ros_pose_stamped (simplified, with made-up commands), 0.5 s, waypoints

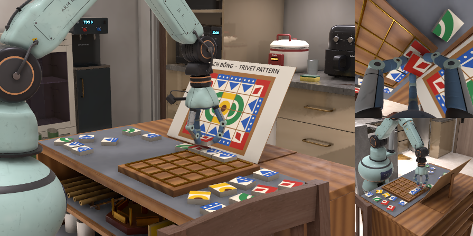R 505 -48 70, 5 -4 -100, 99 14 4, 44, tips 0 -25 144, 30 14 146, -30 13 146. Base. Camera -385 -1038 418, 61 76 -21, 78 -63 0
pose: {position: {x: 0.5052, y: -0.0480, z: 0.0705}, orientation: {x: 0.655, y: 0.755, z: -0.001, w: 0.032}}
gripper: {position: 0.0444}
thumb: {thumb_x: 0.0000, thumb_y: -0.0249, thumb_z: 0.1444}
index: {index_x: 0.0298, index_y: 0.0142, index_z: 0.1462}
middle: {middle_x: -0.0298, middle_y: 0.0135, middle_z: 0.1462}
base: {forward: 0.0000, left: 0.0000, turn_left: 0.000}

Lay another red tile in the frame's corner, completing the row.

pose: {position: {x: 0.5021, y: -0.1458, z: 0.0705}, orientation: {x: 0.257, y: 0.965, z: -0.029, w: 0.047}}
gripper: {position: 0.0297}
thumb: {thumb_x: 0.0000, thumb_y: -0.0251, thumb_z: 0.1445}
index: {index_x: 0.0210, index_y: 0.0125, index_z: 0.1443}
middle: {middle_x: -0.0208, middle_y: 0.0118, middle_z: 0.1442}
base: {forward: 0.0005, left: 0.0006, turn_left: 0.000}
